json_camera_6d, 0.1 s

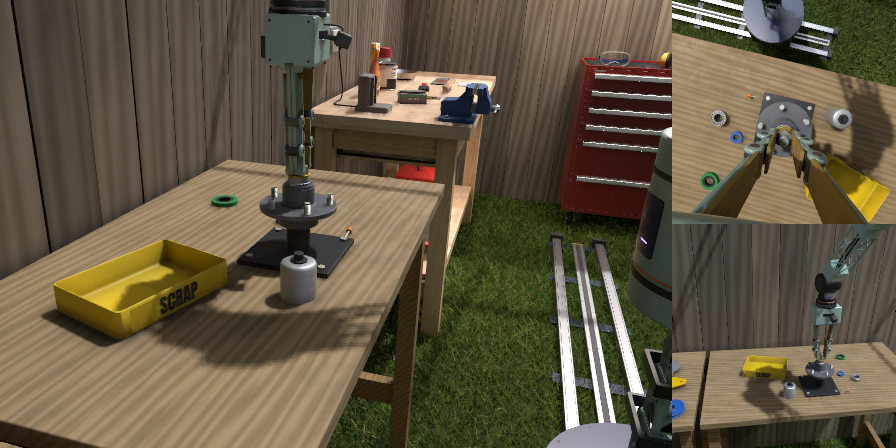R -66 -116 1064, -3 93 36, -20 35 -91, 29. Base. Camera 460, 3 -93 -36
{"arm": {"position": [-0.066, -0.116, 1.064], "rotation": [0.979, 0.097, -0.182, -0.205, 0.348, -0.915], "gripper": 0.029}, "base": [0.000, 0.000, 0.000]}

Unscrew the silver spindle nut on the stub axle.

{"arm": {"position": [-0.066, -0.116, 1.064], "rotation": [0.987, -0.034, 0.159, 0.160, 0.361, -0.919], "gripper": 0.000}, "base": [0.000, 0.000, 0.000]}
